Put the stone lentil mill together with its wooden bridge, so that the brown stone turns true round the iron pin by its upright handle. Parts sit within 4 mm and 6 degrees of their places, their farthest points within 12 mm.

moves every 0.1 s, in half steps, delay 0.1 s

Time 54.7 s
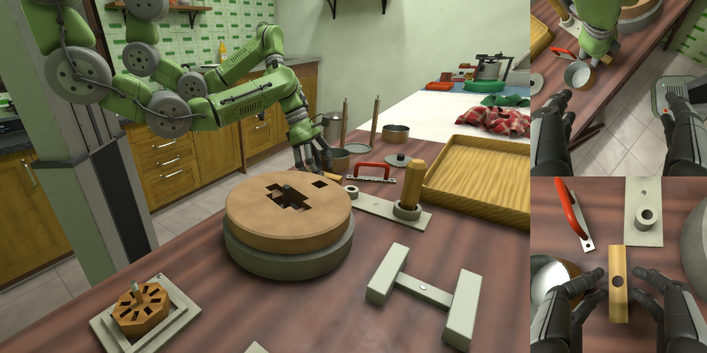C527 R535581421536589472440500420039t518473647i518527647m482524648r482477648e443532406 L513549469512583446401516503126t518574647i518426647m482426647r482574647e437530492

Rm500489498r500512498
Rm500488498r500512498
Rr500512497
Rr500511497
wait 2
R497496499
R497488499
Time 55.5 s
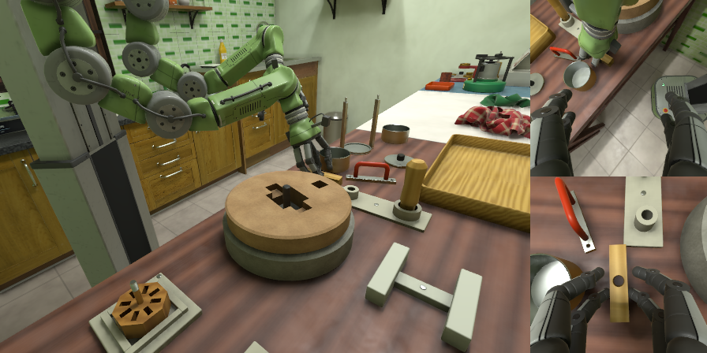C527 R535581421536589472440500420039t518473647i518527647m482520649r482481649e443532406 L513549469512583446401516503126t518574647i518426647m482426647r482574647e437530492

R496468495
R491448490500502500500
R476432476500506500500
R460424460500512500500
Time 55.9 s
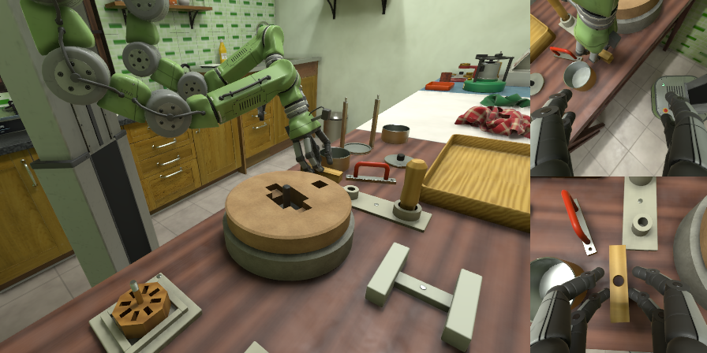C527 R535575420536589472439500420039t518473647i518527647m482520650r482481649e443531405 L514549469512583446401516503126t518574647i518426647m482426647r482574647e437530492

R447426445500516500500
R438432433498518501500
R431440427498520501500
R429448426499522503500
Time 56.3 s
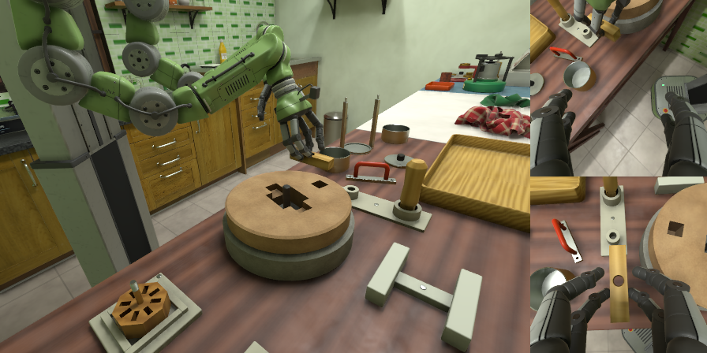C527 R524559410534589469432501427039t518473647i518527647m482520650r482481649e436529401 L513549469512583446401516503126t518574647i518426647m482426647r482574647e437530492

R428452424499522503500
R428454424499522503500
R430462423498520501500
R434474428498520501500
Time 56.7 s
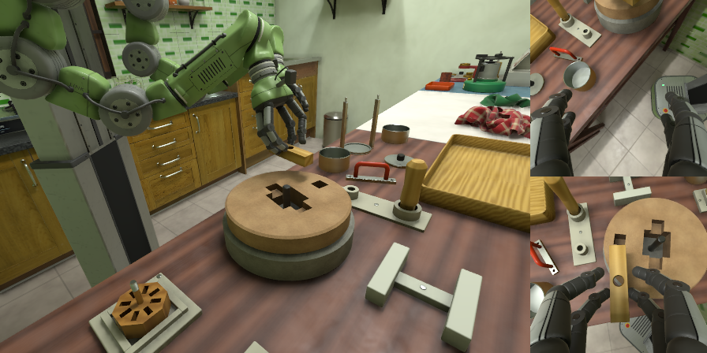C527 R510549394529589465422501438039t518473647i518527647m482520650r482481649e425526395 L513549469512583446401516503126t518574647i518426647m482426647r482574647e437530492

R447496445499516503500
R463516463499512503500
R481522481
R493516492
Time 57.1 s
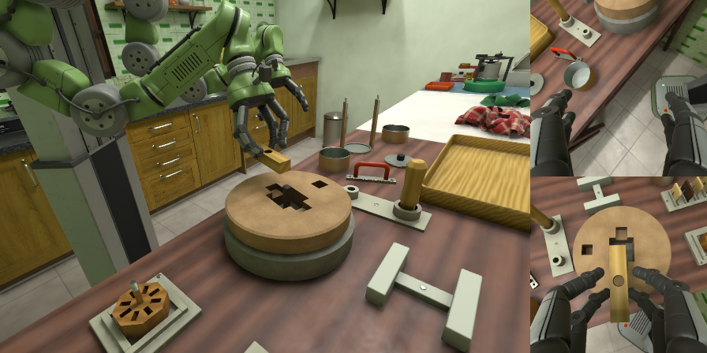C527 R499547382525589462415500447039t518473647i518527647m482520650r482481649e416525391 L513549469512583446401516503126t518574647i518426647m482426647r482574647e437530493

hold
hold
hold
hold
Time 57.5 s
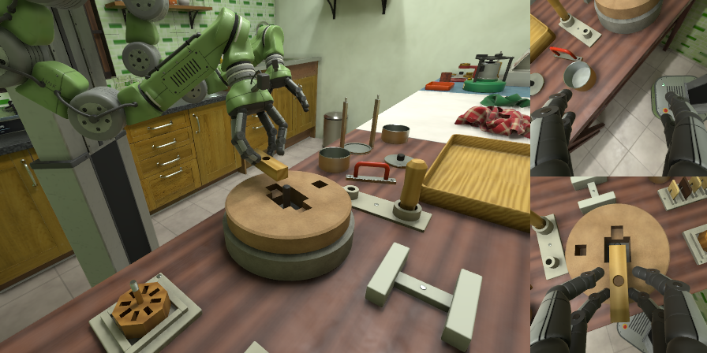C527 R498550381524589461415500447039t518473647i518527647m482520650r482481649e415526391 L514549469512583446401516503126t518574647i518426647m482426647r482574647e437530492

hold
R498500501
hold
hold
R498498501
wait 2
R499500498
R502500493
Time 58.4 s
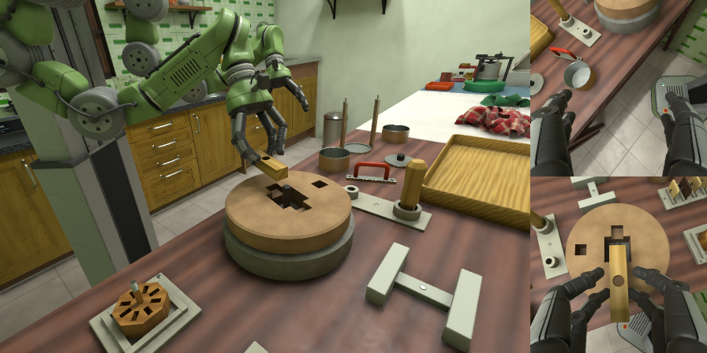C527 R498550381524589461415500447039t518473647i518527647m482520650r482481649e415526391 L513549469512583446401516503126t518574647i518426647m482426647r482574647e437530492

R508500485
R514500477497502499500
R519502467
R523502459496500499500
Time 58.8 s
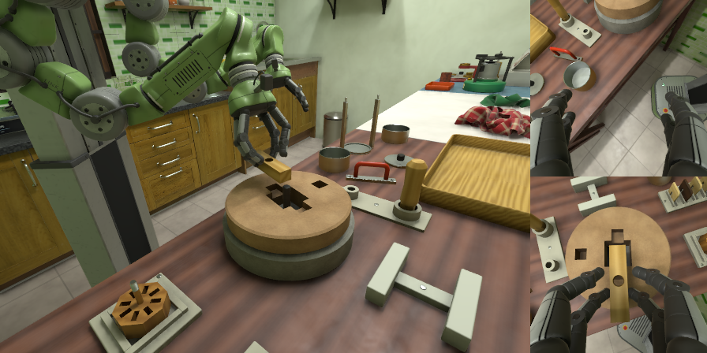C527 R500550379524589460415500448039t518473647i518527647m482520650r482481649e416527391 L513549469512583446401516503126t518574647i518426647m482426647r482574647e437530492

R522500457497500499500
R521500460497502499500
R519504467497502499500
R514508477
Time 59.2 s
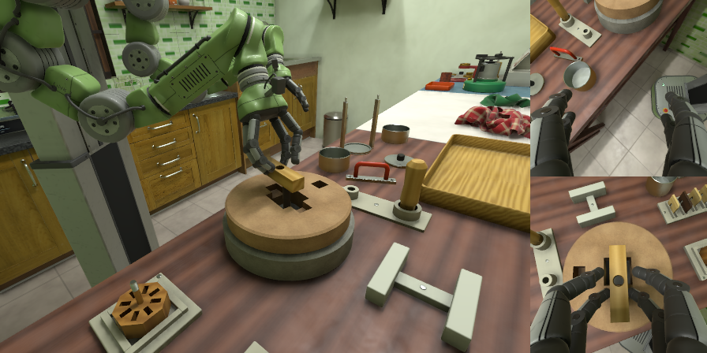C527 R505550370523588458414499449039t518473647i518527647m482520650r482481649e421528391 L513549469512583446401516503126t518574647i518426647m482426647r482574647e437530492

R507512487497500499500
R501510496
R498508501
R496504501
